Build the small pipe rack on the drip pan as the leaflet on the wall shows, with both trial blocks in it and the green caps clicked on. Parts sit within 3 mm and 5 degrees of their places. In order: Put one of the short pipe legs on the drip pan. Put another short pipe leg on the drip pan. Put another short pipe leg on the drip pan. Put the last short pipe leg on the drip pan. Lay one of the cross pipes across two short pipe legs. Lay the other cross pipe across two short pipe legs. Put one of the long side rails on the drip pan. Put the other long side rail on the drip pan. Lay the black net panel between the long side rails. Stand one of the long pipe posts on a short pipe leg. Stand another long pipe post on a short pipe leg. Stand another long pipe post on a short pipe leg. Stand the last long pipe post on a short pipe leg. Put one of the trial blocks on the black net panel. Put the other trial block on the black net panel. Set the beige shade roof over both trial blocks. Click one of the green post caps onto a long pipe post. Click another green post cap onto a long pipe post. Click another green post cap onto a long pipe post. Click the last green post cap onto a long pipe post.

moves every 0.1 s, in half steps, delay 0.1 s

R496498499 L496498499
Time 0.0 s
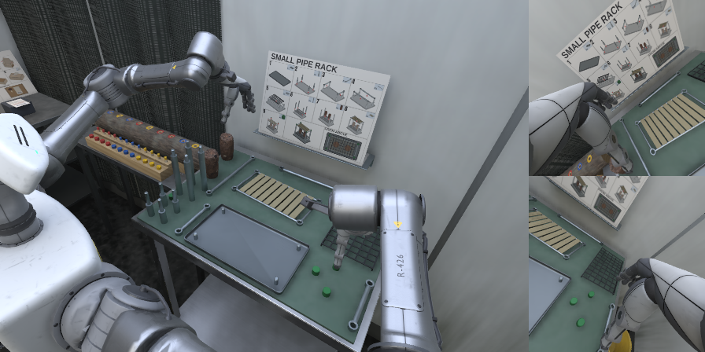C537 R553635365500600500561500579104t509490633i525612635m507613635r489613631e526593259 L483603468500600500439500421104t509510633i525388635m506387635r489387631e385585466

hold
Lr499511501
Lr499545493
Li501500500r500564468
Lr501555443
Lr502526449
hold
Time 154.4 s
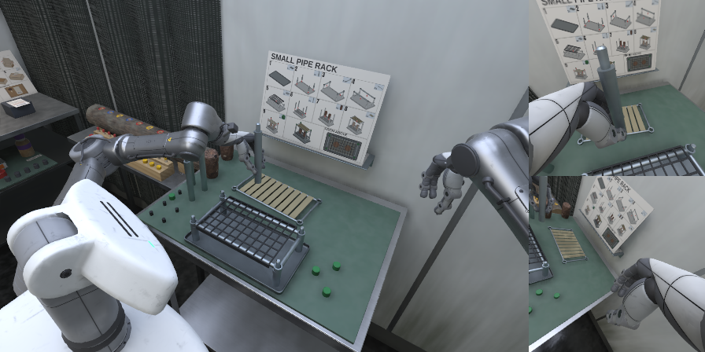C537 R594602369500600499506501600035t514525634i526577636m506576635r489543571e597589264 L499629432543588479456500410014t516465634i525434635m506435635r489453560e386622427

L580518426500508500500t499487496
L577518423500508500500t499487496e589510504
L573518424500506498500t499487496e591510498
L565516429500504498500t499487496e585512495
Re499500504 L554514436500504500500t499487496e574510492
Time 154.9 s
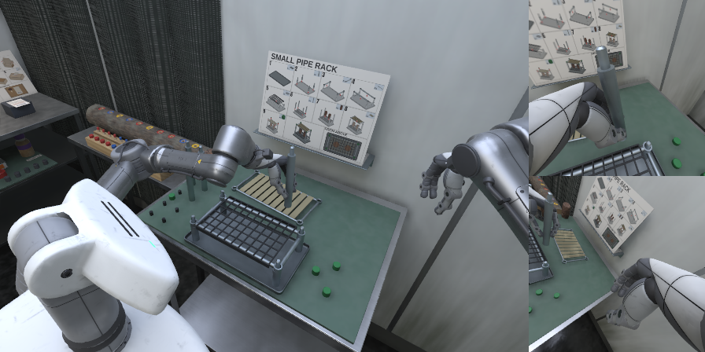C537 R594602369499600499506501600035t514525634i526577636m506576635r489543571e597588264 L521635413541588476450500413014t516465634i525434635m506435635r489453560e411626429

L535508455t499487496e551504493
L518502473t499487496
L505500489t499487496m500504499
L499498496498500498500t499487496
L496498499t499487496
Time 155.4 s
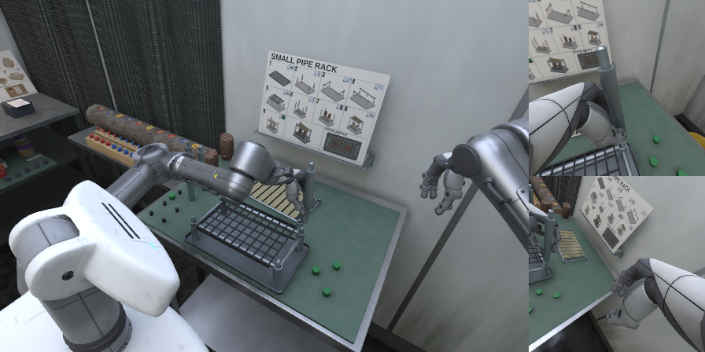C537 R594602369499600499506501600035t514525634i526577636m506576635r489543571e596588264 L533638400541588475448500414014t516465634i525434635m506435635r489453560e424627428

Lt499487496
Lt499487496
Lt499487496
Lt499487496
L494498501t498487496
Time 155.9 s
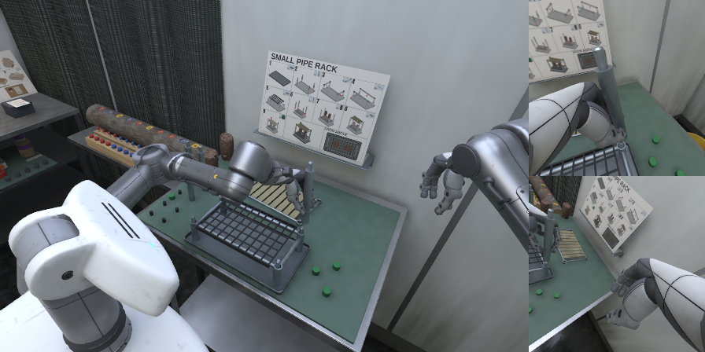C537 R595602369499600499506501600035t514525634i526577636m506576635r489543571e596588264 L533638400541587475448500415014t516465634i525434635m506435635r489453560e423627428

Lt498487496
Lt498487496
Lt498487496
Lt498487496
R496498499 L497504497505500503500t498487496
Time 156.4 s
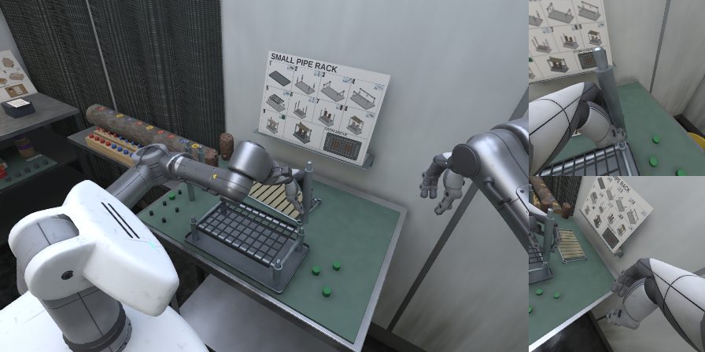C537 R594602369499600499506501600035t514525634i526577636m506576635r489543571e596588264 L533638400541587475448500415014t516465634i525434635m506435635r489453560e423627428

L497518493515500507500t498487496
L497526493517500508500t498487496
L497528495t498487496
L496528499t498487496
L496526501500500500500t498487496
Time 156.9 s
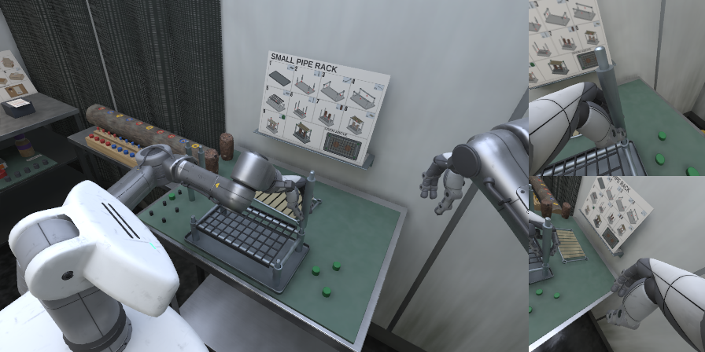C537 R595602369499600499506501600035t514525634i526577636m506576635r489543571e596588264 L532644399537591483448505415014t516465634i525434635m506435635r489453560e425628427

L496524499t498487496
L498520498t498487496
L498514498t498487496i499509497
L496506499t498487496
Lt498487496
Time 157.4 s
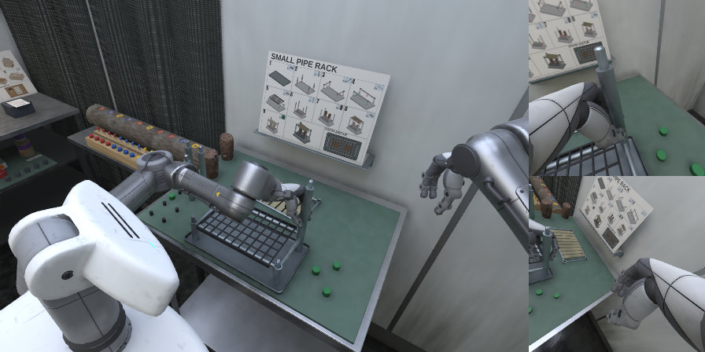C537 R594602369499600499506501600035t514525634i526577636m506576635r489543571e596588264 L533650399537591483448505415014t516465634i526434635m506435635r489453560e425632427

Lt497487496
Lt497487496
Lt497487496
Lt497487496
L498502500t499494498i499504499m500502499
Lt500499500i500501500m500501500
Lt500501500i500499500m500499500
L496500499
Lt500501500i500499500m500498500
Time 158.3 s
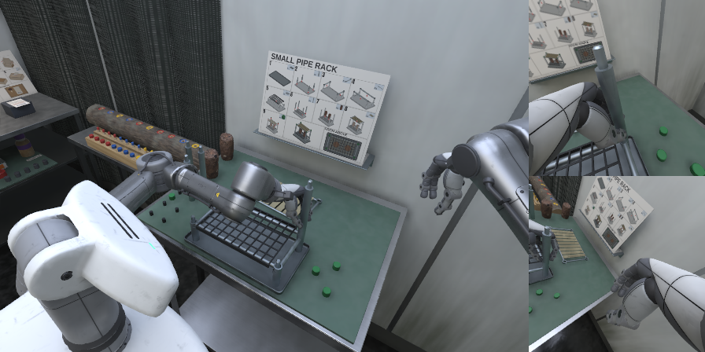C537 R594602369499600499506501600035t514525634i526577636m506576635r489543571e596588264 L532650399537591483448505415017t516467634i526433635m506434635r489453560e425633427

Li500499500m500498500
Lt499505500i500495500m500494500
Lt499507500i499492500m500492500r500502505
L498498500
Lr500501506
Lr500501506
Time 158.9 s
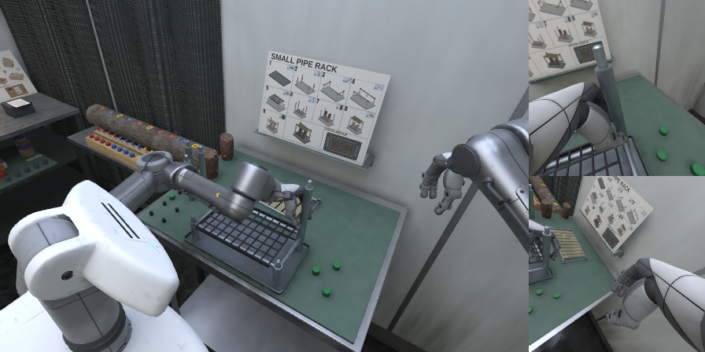C537 R594602369499600499506501600035t514525634i526577636m506576635r489543571e596588264 L532651400537591483448505415031t515473634i526425635m506426635r489455564e425633427

Lr500501505
Lr500502504
Lr500501502
hold
L496496499
hold
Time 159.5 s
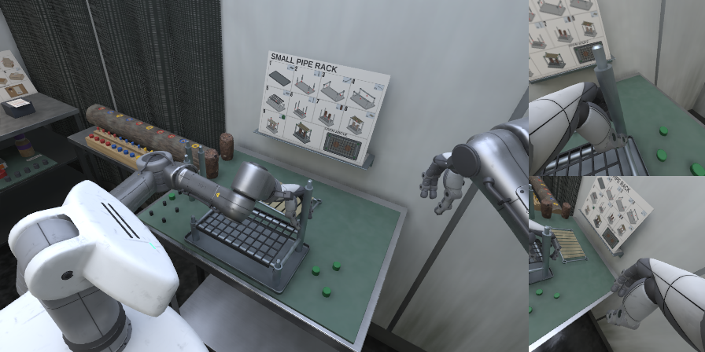C537 R594602369499600499506501600035t514525634i526577636m506576635r489543571e596588264 L532650400537591483448505415033t514474634i526424636m506425635r489457571e425633427

hold
L487494505
L469488518
L453478526
L446470529e442476509
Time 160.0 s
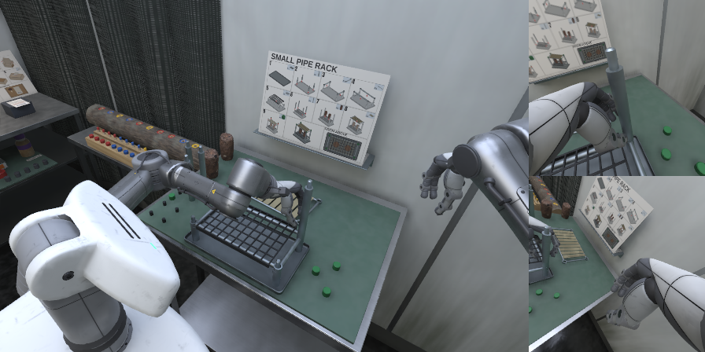C537 R595602369499600499506501600035t514525634i526577636m506576635r489543571e596588264 L528649402537591483448505415033t514474634i526424636m506425635r489457571e421632427

L446466539
L445466551500498500500
L442470567498494500500t500501500m500499500
L439474580498492500500
L429478584498492500500
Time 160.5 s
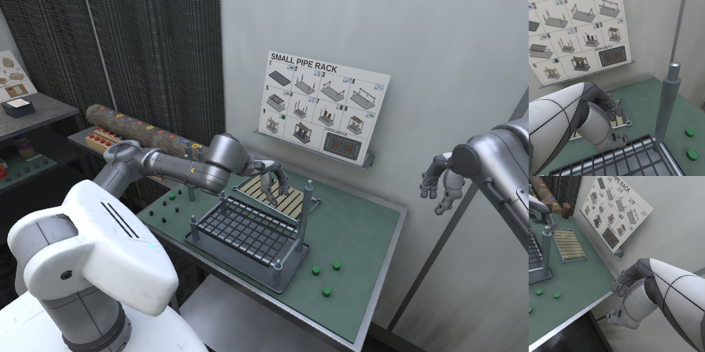C537 R594602369499600499506501600035t514525634i526577636m506576635r489543571e596588264 L516641414538591483450505414034t514474634i526424636m506425635r489457571e403626429

L422478581498492498500
L414478571498492498500e407482483
Re501500506 L406480561498492500500e403474476
L402480553498492500500
L399480547496492499500
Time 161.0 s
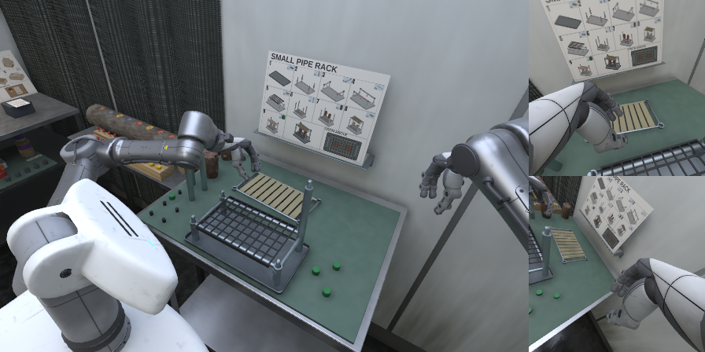C537 R594602369499600499506501600035t514525634i526577636m506576635r489543571e596588264 L492635436540590484457503410035t514475634i526424636m506424635r489457571e378622425

L396478542498492500500
L395478538498494498500
L393478529498494498500
L390478524498492500500
L389478518498490500500
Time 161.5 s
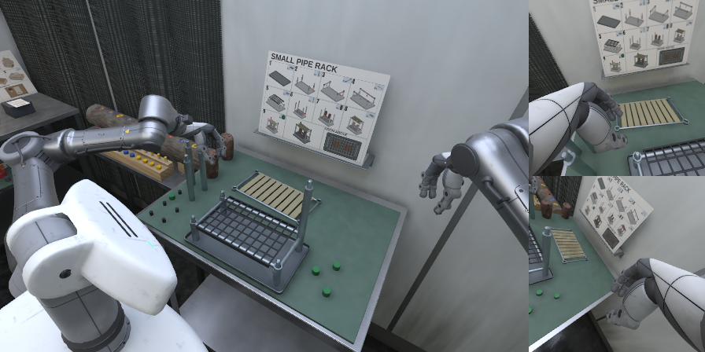C537 R594602369499600499506501600035t514525634i526577636m506576635r489543571e596588264 L467630446543589485462502407035t514475634i526424636m506424635r489457571e351613412

L390478514496490499500e424424411
L396490515496492499500
L404506523498492500500
L422536529498494500500
L443566526498496500500
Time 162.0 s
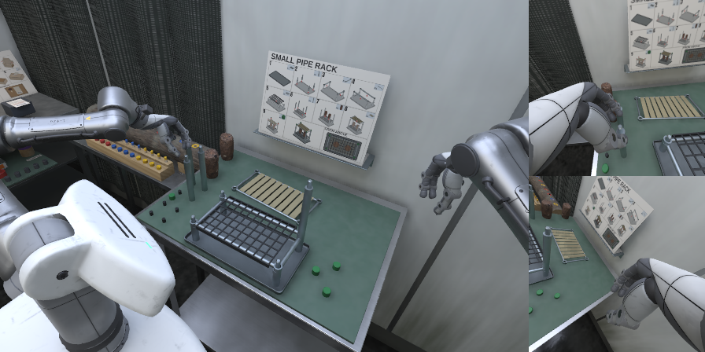C537 R594602369499600499506501600035t514525634i526577636m506576635r489543571e596588264 L436628453546588487471501404035t514475634i526424636m506424635r489457571e331593387

L461590520
L470602514
L477600509
L482590506
L485572505
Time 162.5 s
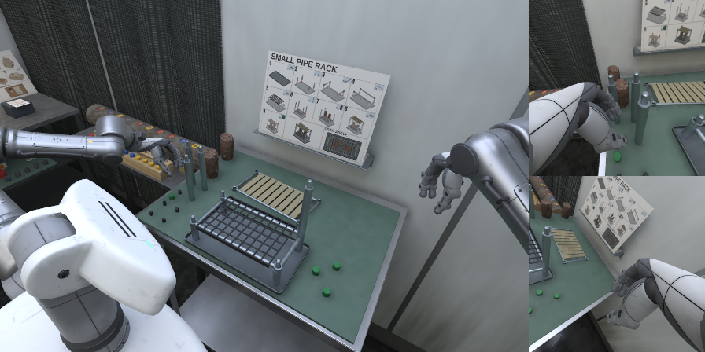C537 R594602369500600499506501600035t514525634i526577636m506576635r489543571e596588264 L427653458546588486471500404035t514475634i526424636m506424635r489457571e329591383

L489546502
L494522499
L498506498
hold
hold
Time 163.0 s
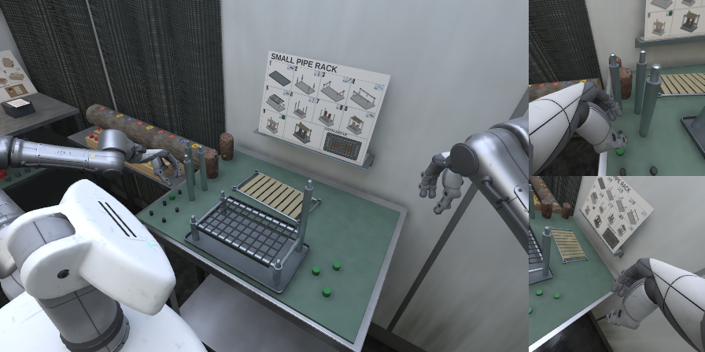C537 R594602369500600499506501600035t514525634i526577636m506576635r489543571e596588264 L425663459546588486472500404035t514475634i526424636m506424635r489457571e329595385

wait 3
L503498497
hold
hold
L500496498
hold
L503500497
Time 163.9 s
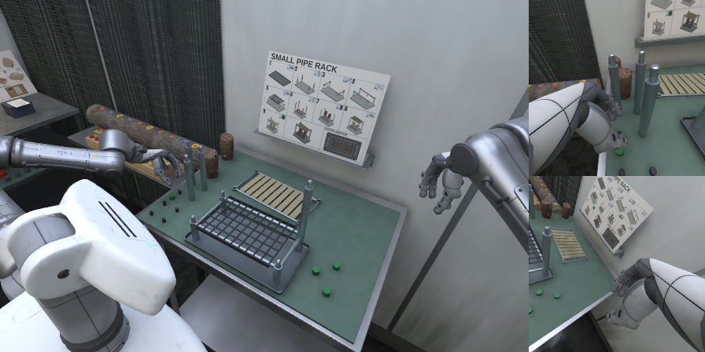C537 R594602369500600499506501600035t514525634i526577636m506576635r489543571e596588264 L426662459546588486472500404035t514475634i526424636m506424635r489457571e329595385

L520514492
L540528489
L551532485502498498500
L551528483
L542520485
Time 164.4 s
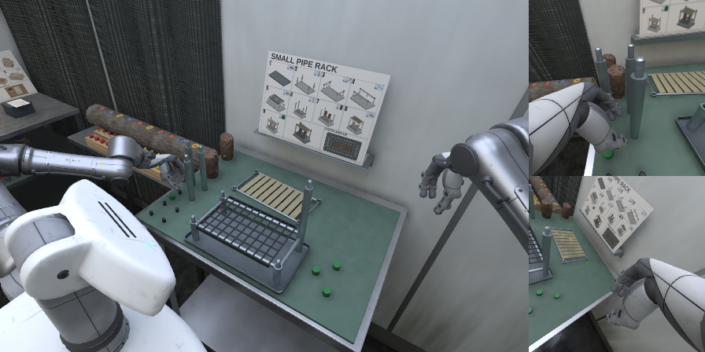C537 R594602369500600499506501600035t514525634i526577636m506576635r489543571e596588264 L433667457546588487472500404035t514475634i526424636m506424635r489457571e330604390

L529510488
L514502493
hold
hold
Lt500498500i500502500m500501500
Lt501494500i500505500m500505500
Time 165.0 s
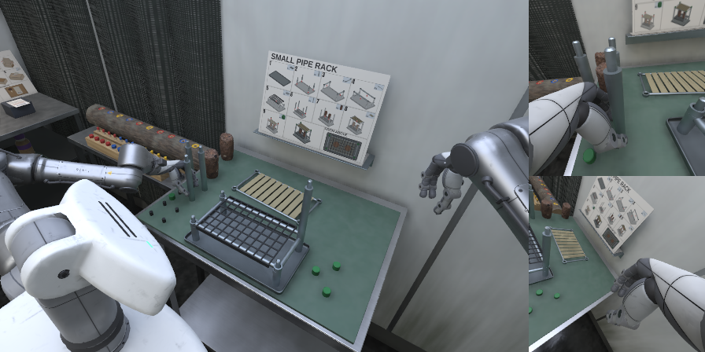C537 R594602369500600499506501600035t514525634i526577636m506576635r489543571e596588264 L440670455546588487472501404035t514475634i526424636m506424635r489457571e332612394

Li500505500
Lt501495500i500505500m500505500
Lt501496500i500506500m500505500
Lt501496500i500505500m500505500
Lt500501500i500506500m500505500
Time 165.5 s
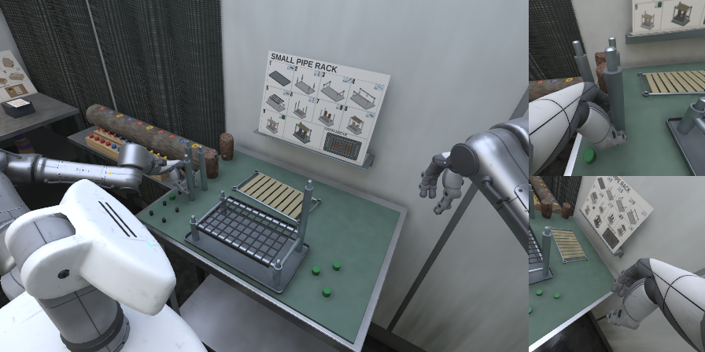C537 R594602369500600499506501600035t514525634i526577636m506576635r489543571e596588264 L440670455546588487472501404022t515469634i526431636m506430635r489457571e332612394

Li500506500m500505500
Li500501500m500505500
Lm500505500
Lt500498500i500501500m501500500
Lt501492499i499505499m500502499r500500499
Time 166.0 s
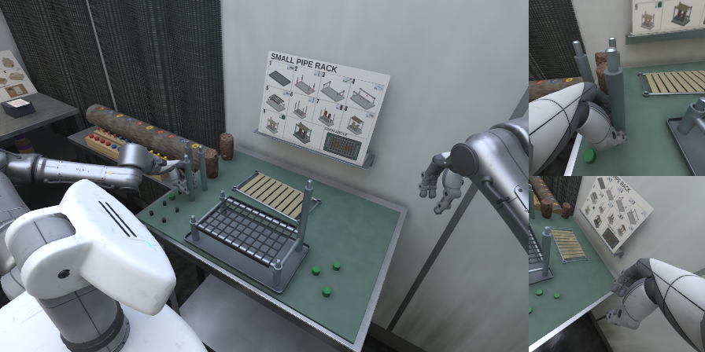C537 R594602369500600499506501600035t514525634i526577636m506576635r489543571e596588264 L440670455546588487472501404018t515470635i526436636m506437636r489457571e332612394

Lt501488497i499508498m500504498r500500497
Lt501488497
Lt501490497m500505497r500500497
Lt501490498r500500497
Lt501490498r500500497
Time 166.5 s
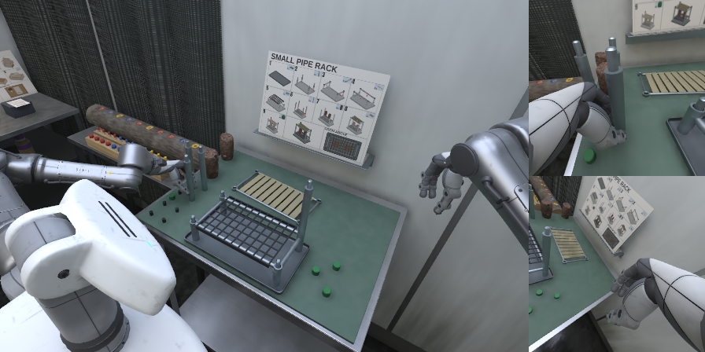C537 R594602369500600499506501600035t514525634i526577636m506576635r489543571e596588264 L440670455546588487472501404015t515468634i526437636m507437635r489457568e332612394

Lt501490498m500504499r500500497
Lt501490497r500499497
L500496498
L500480498t501490497r500499497
L499458496
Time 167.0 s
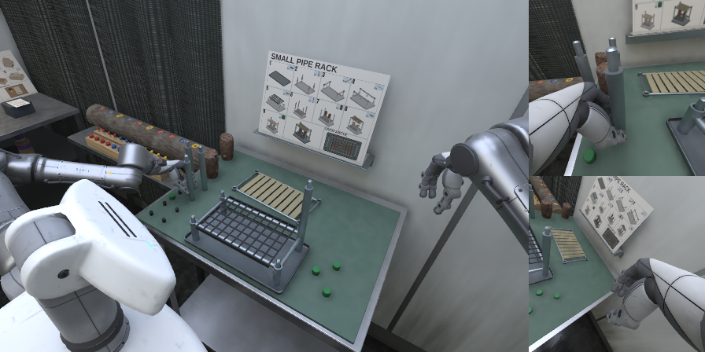C537 R594602369500600499506501600035t514525634i526577636m506576635r489543571e596588264 L440670455546588487472501404015t515468634i526437636m507437635r489456564e332612394

L499434496t501489497m499504498r500499498
L501416496
L501402496
L501396496500502500500t501488497i498508497m500504498r499499499
L510404490500508500500t501486496m500505498
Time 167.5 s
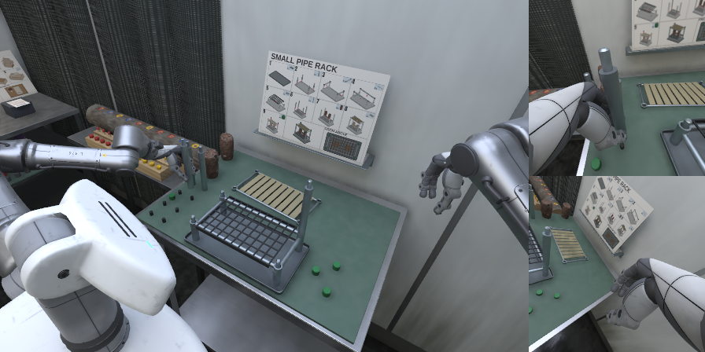C537 R594602369500600499506501600035t514525634i526577636m506576635r489543571e596588264 L440655455546588487472501404014t516468634i526437636m506438635r489455561e332602392

L524422483500514500500t501486496i498509497
L546448471500524500500t501486496
L560470460500532500500t501486496e532530546
L570488452500534500500t501486496e539534552
L576496446500536500500t501486496
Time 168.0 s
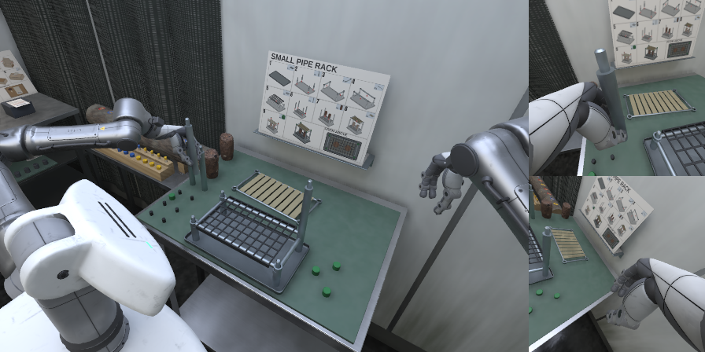C537 R594602369500600499506501600035t514525634i526577636m506576635r489543571e596588264 L447636450544588481459501409014t516468634i526437636m506438635r488454560e336602396

L577500440500538500500t501486496
L576502437500536500500t501486496
L577502433500536500500t501486496
L580502430500536498500t501486496
L579502426498536498500t501486496
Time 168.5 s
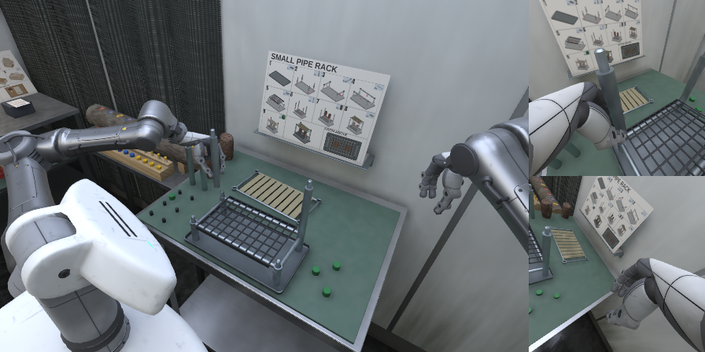C537 R594602369500600499506501600035t514525634i526577636m506576635r489543571e596588264 L470636432533588467429500430014t516468634i526437636m506438635r488454560e350612411

L575502423498536500500t501486496
L572500420500534500500t501486496
L568500417500534500500t500486496
L563502414500534500500t500486496e583514533
L561502411500534498500t500486496
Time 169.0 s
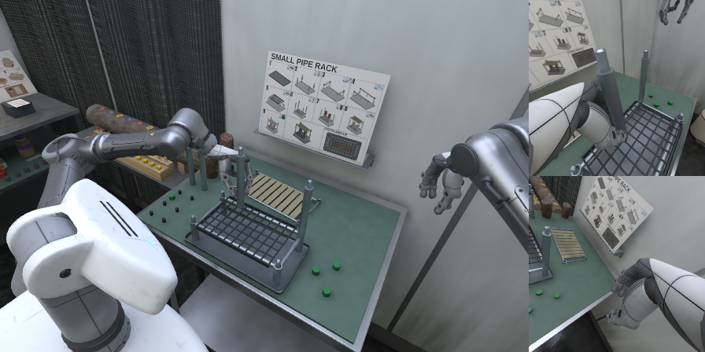C537 R594602369500600499506501600035t514525634i526577636m506576635r489543571e596588264 L490637411520588457410500457014t516468634i526437636m506438635r488454560e371620423

L556502408498532498500t500486496
L552500407498532500500t500486496
L550500407500532500500t500486496
L550502409500532498500t500486496
L549502419498526498500t500486496m500504498
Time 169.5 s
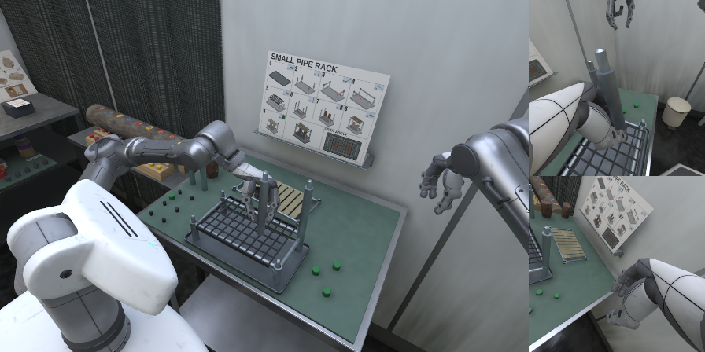C537 R594602369500600499506501600035t514525634i526577636m506576635r489543571e596588264 L505638386506588453401500487014t516468634i526437636m506438635r488454560e395623429

L545500436498516500500t500486496
L532500458500508500500t500486496
L516498475t500486496
L505498489t500486496
Lt500486496
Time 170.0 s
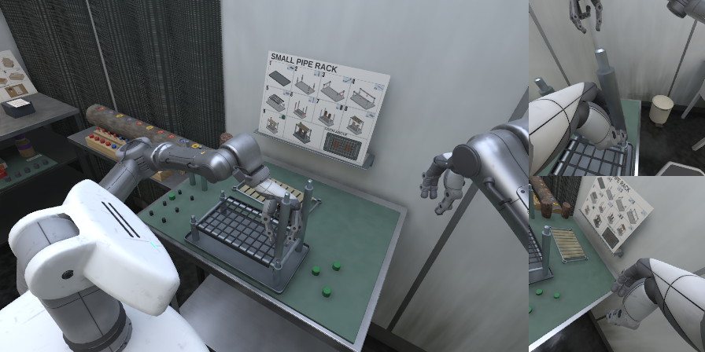C537 R595602369499600499506501600035t514525634i526577636m506576635r489543571e596588264 L515639371499588453400499502014t516468634i526437636m506438635r488454560e413624429

Lt500486496
Lt500486496
Lt500486496
Lt500486496
L494498499t500486496
L494498501t500486496
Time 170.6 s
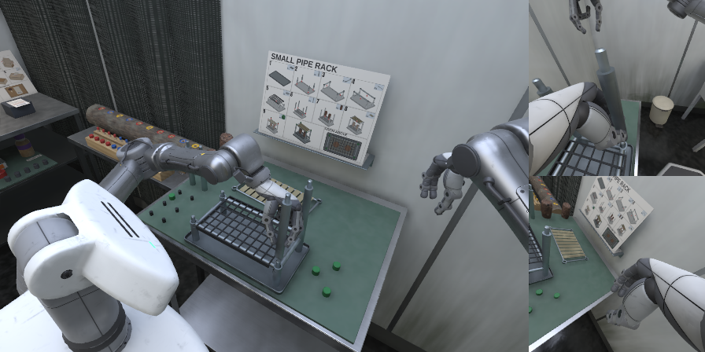C537 R594602369499600499506501600035t514525634i526577636m506576635r489543571e596588264 L516639371499588452400500501014t516468634i526437636m506438635r488454560e413624429

Lt500486496
Lt500486496
Lt500486496
Lt500486496
L497504497505500497500t500486496
L495516493512500494500t499486496
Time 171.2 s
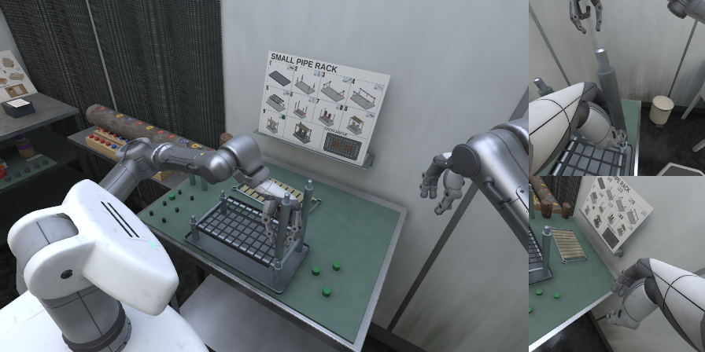C537 R594602369499600499506501600035t514525634i526577636m506576635r489543571e596588264 L515639371499588452400500501014t516468634i526437636m506438635r488454560e413624429

L495524493512500494500t499486496
L497526495t499486496
L498526500t499486496
L498528500t499486496
L496526499t499486496
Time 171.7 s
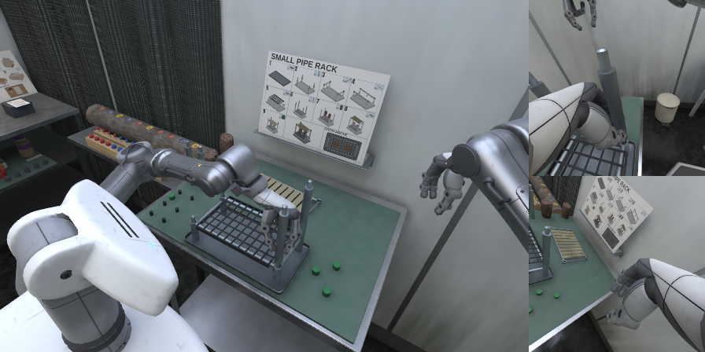C537 R594602369499600499506501600035t514525634i526577636m506576635r489543571e596588264 L516645370502591458400503501014t516468634i526437636m506438635r488454560e412627429

L496520499t499486496
L496512499t499486496m500504499
L496506499t499486496
Lt499486496
Lt499486496
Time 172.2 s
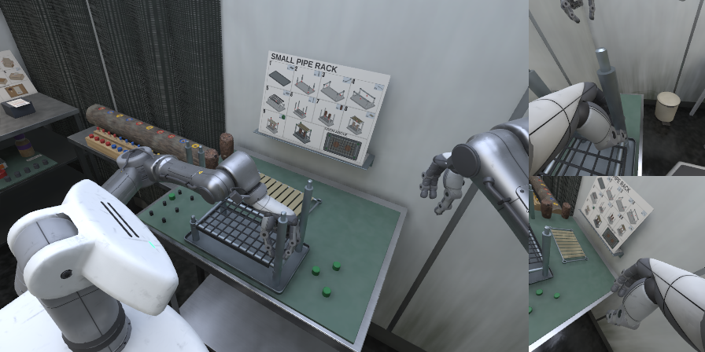C537 R594602369499600499506501600035t514525634i526577636m506576635r489543571e596588264 L515650370502591458400503501014t516468634i526437636m507438635r488454560e411631429

Lt499486496
Lt499486496
Lt499486496
Lt499493498i499505498m500502499
Lt500501500i500501500m500501500
Li500499500m500499500
hold
Lt500501500i500499500m500498500
Li500499500m500498500
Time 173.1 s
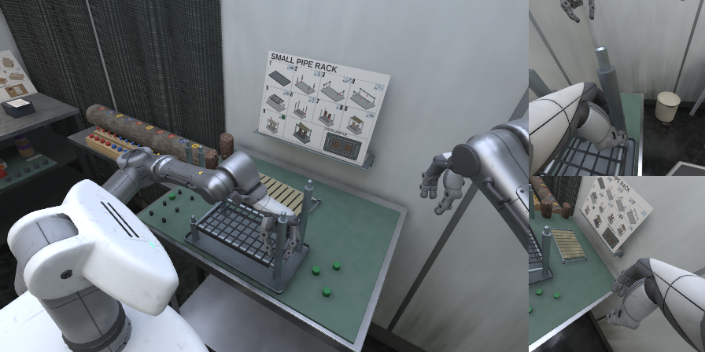C537 R594602369499600499506501600035t514525634i526577636m506576635r489543571e596588264 L515650370502591458400503501017t515469634i526436636m507437635r488454560e411631429

L498498498t499505500i500495500m500494500r500500501
Lt499507500i499489499m500489500r500502505
Lr501503507
Lt500503500r501503507
Lt500499500i500498500r501501506
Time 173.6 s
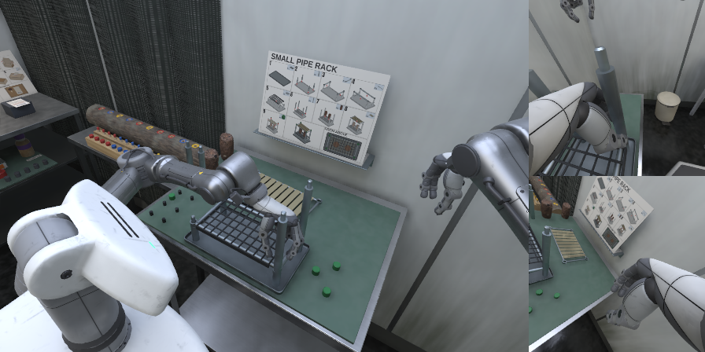C537 R594602369499600499506501600035t514525634i526577636m506576635r489543571e596588264 L516650370502591458400503501035t514476634i525425635m507425635r489456566e412631429

Lr500500504
Lt500498500
L496498499
Lr500500501
hold
L498496500
hold
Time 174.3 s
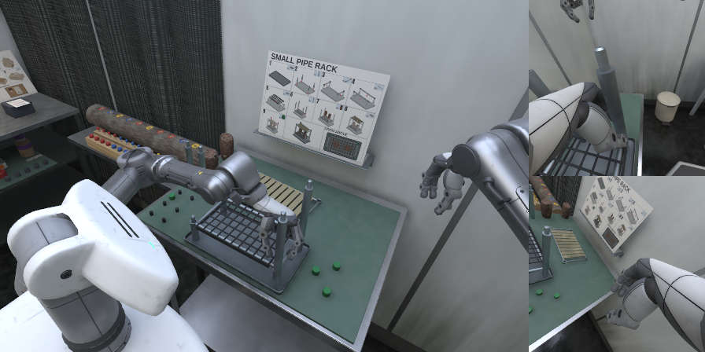C537 R594602369499600499506501600035t514525634i526577636m506576635r489543571e596588264 L515650370502591458400503501034t514475634i525424635m507424635r489457571e412631429

L497494512
L497488532
L497478549
L498470555
L497456551
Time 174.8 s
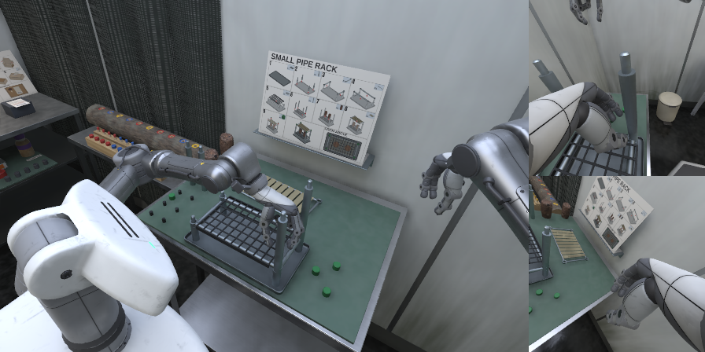C537 R594602369499600499506501600035t514525634i526577636m506576635r489543571e596588264 L516647378502591458400503501034t514474634i525424635m507424635r489457571e409629429

L497440540
L496422526m500499500
L495404511
L489408512500498500500
L476430523500494500500
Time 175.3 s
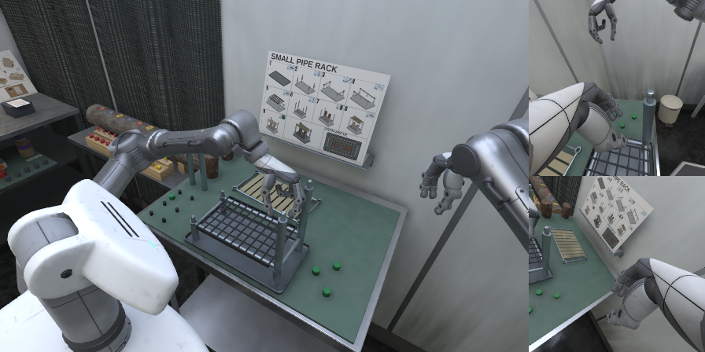C537 R594602369499600499506501600035t514525634i526577636m506576635r489543571e596588264 L515630386502591458400503501034t514474634i525424635m507424635r489457571e409618429

L458458542500490500500e457476498
L438482564498484500500e429488496
L427498578498482500500
L422504583498480502500
L424506583498480502500
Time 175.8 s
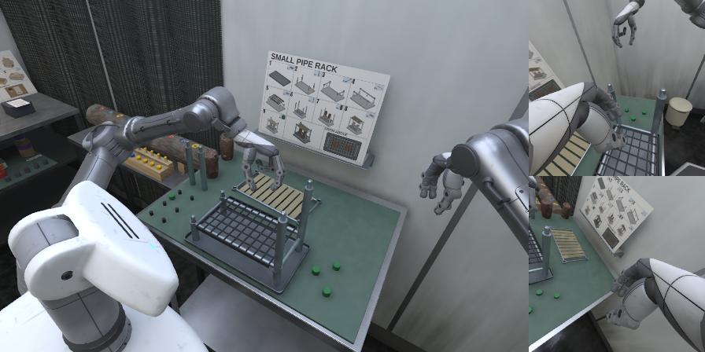C537 R594602369499600499506501600035t514525634i526577636m506576635r489543571e596588264 L502620402508590458401503488034t514474634i525424635m507424635r489457571e394612428

L424506581498480502500
L424506581500480502500
L424506583500480502500
L424506583498480500500
L424508583498480500500e440494474
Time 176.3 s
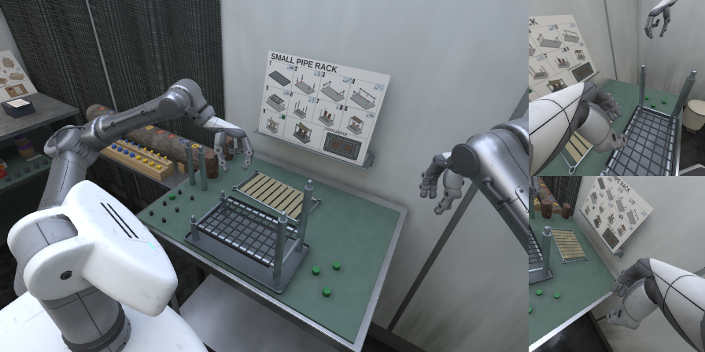C537 R594602369499600499506501600035t514525634i526577636m506576635r489543571e596588264 L482622425516589458405502469034t514474634i525424635m507424635r489457571e372613423

L424506581500480502500
L424506581500480502500
L424506581498480502500
L424506581498480502500
L426506582500480500500
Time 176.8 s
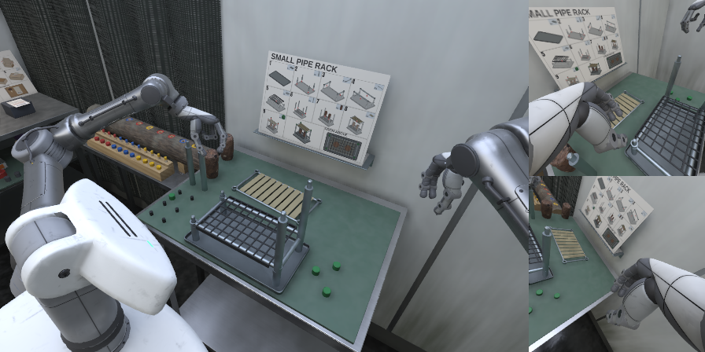C537 R594602369499600499506501600035t514525634i526577636m506576635r489543571e596588264 L462624448523588459413501452034t514474634i525424635m507424635r489457571e357612415

L426506582500480500500
L424506581500480500500
L426508580500480500500e491496494
L429516578500482502500
L432526575500484502500
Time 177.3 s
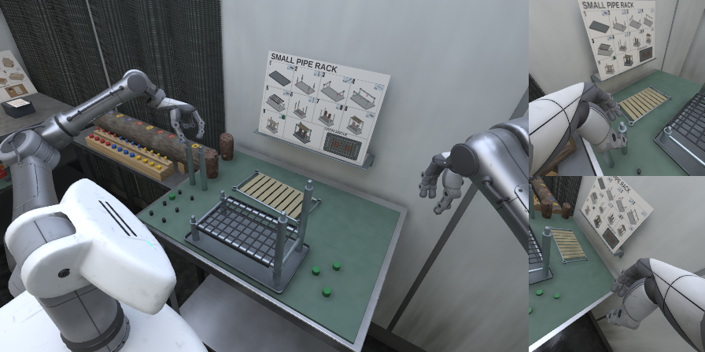C537 R594602369500600499506501600035t514525634i526577636m506576635r489543571e596588264 L442626471531588463423501436034t514474634i525424635m507424635r489457571e351611411

L445546561500488500500
L462570541500494500500
L476584523
L487584513
L492570506
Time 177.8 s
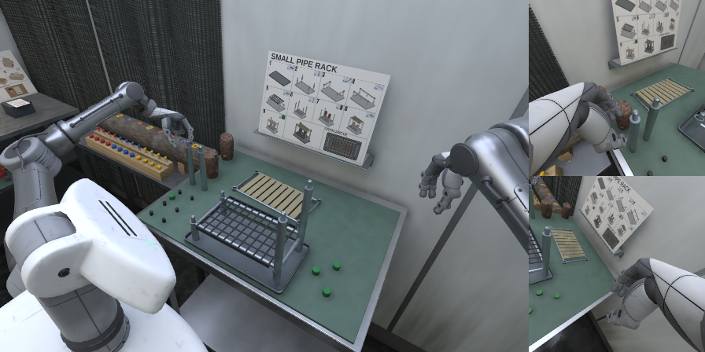C537 R594602369500600499506501600035t514525634i526577636m506576635r489543571e596588264 L430641483534587465428500431034t514474634i525424635m507424635r489457571e350617411

L495544503
L498522500e503506505
hold
hold
hold
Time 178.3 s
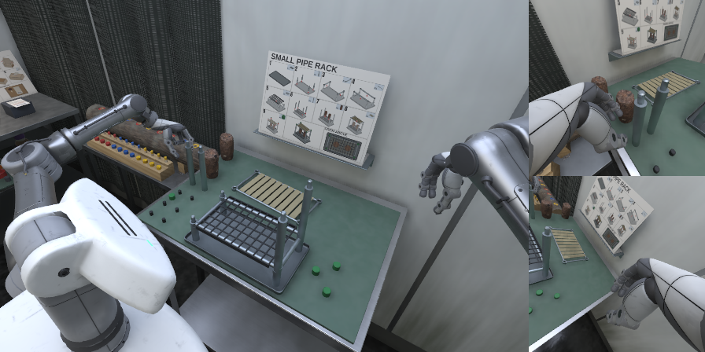C537 R594602369500600499506501600035t514525634i526577636m506576635r489543571e596588264 L429652485533588465428500431034t514474634i525424635m507424635r489457571e349621411

hold
hold
hold
L501496496
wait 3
L509516490
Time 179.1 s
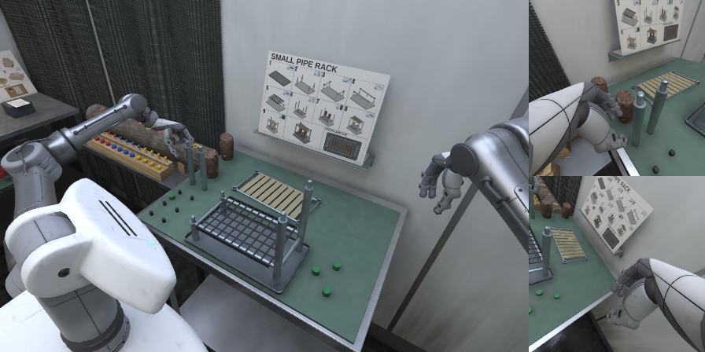C537 R594602369500600499506501600035t514525634i526577636m506576635r489543571e596588264 L430652485533588465428500431034t514474634i525424635m507424635r489457571e349621411

L516536483
L519546478
L517548477
L517548477
L519546478
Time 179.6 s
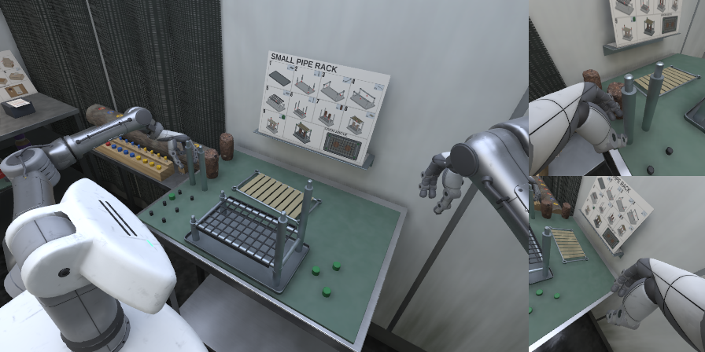C537 R594602369500600499506501600035t514525634i526577636m506576635r489543571e596588264 L434663481533588465428500431034t514474634i525424635m507424635r489457571e348624410

L517538481
L511526486
L504512493
L501502496
hold
